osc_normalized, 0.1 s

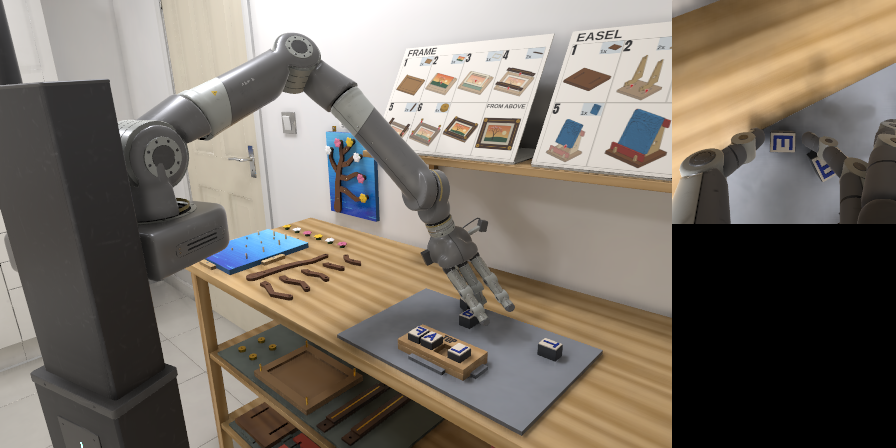R 519 -452 47, 22 -30 -93, -74 -68 4, 49, tips 0 -38 176, 30 122 159, 0 35 178, -30 124 157. Camera -496 -721 555, 82 50 -30, 50 -86 -6

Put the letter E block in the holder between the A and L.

[-0.001, 0.000, -0.014, 0.000, 0.000, 0.000, 0.35, 0.000, 0.000, 0.000, 0.000, 0.000, 0.000, 0.000, 0.000, 0.000, 0.000, 0.000, 0.000]
